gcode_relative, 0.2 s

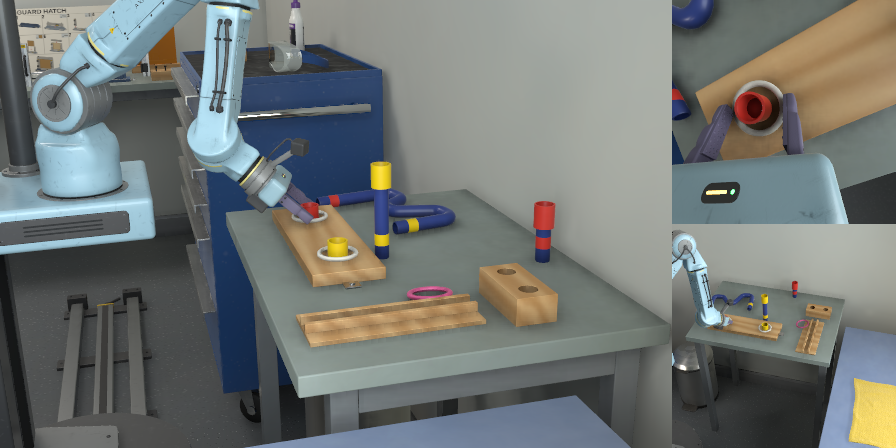R 428 -281 34, 71 -22 -67, -29 -96 0, 61. Base. Camera 141 -1644 461, 23 92 -30, 97 -25 -3

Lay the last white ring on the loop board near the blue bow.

G91 G1 X0.0 Y0.0 Z0.0 A0.0 B0.0 C0.0 S72.0
